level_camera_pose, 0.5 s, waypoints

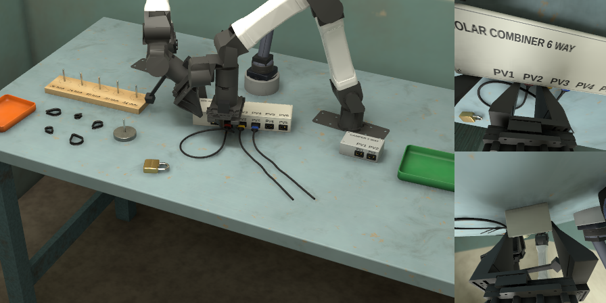R -61 1045 1734, 79 61 -11, 14 0 99, 75. L 12 1066 1677, -1 100 -4, 99 1 -15, 30. Camera 1885, 0 57 82, 100 -1 0
R485761683579561489514500599075 L503767669499600496599501485030

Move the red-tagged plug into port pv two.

R485760683579561490513500599075 L503766669499600498599501485030
